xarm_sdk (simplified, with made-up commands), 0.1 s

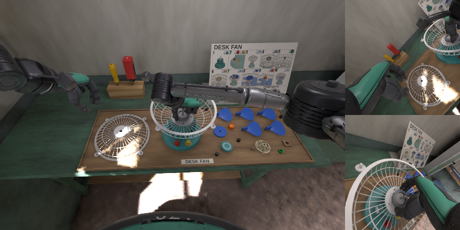R 468 -38 980, 1 1 -100, 67 -75 0, 49, tips 15 16 124, 24 80 125, 7 81 125, -10 40 59, -21 40 53. L 410 254 1090, 0 0 -100, -98 22 0, 23, tips 15 -28 124, 24 -66 125, 7 -65 126, -10 -40 66, -21 -39 60. Base. Head 0 49. Camera 88 1 1426, 64 0 -77, 0 -100 0
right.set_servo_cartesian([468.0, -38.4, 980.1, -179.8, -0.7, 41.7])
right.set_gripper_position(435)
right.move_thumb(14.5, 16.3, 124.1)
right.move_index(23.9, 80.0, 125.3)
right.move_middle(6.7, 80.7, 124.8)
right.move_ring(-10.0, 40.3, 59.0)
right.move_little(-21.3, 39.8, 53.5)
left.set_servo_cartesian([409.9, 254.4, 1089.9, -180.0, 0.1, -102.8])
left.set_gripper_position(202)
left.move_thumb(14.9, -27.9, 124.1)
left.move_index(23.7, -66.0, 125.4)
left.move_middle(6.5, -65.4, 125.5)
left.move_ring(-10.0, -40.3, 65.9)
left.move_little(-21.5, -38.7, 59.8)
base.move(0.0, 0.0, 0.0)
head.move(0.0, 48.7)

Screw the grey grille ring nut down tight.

right.set_servo_cartesian([468.1, -39.3, 980.7, -180.1, -0.3, 54.7])
right.set_gripper_position(425)
right.move_thumb(15.5, 16.3, 124.1)
right.move_index(23.9, 81.0, 125.3)
right.move_middle(6.7, 81.7, 124.8)
right.move_ring(-10.0, 40.0, 60.8)
right.move_little(-21.2, 40.6, 54.2)
left.set_servo_cartesian([410.0, 253.8, 1090.0, -180.0, 0.1, -102.8])
left.set_gripper_position(199)
left.move_thumb(15.0, -28.3, 124.0)
left.move_middle(6.5, -65.0, 125.5)
left.move_ring(-10.0, -40.9, 65.7)
left.move_little(-21.2, -38.6, 59.1)
base.move(-0.1, 0.0, 0.0)
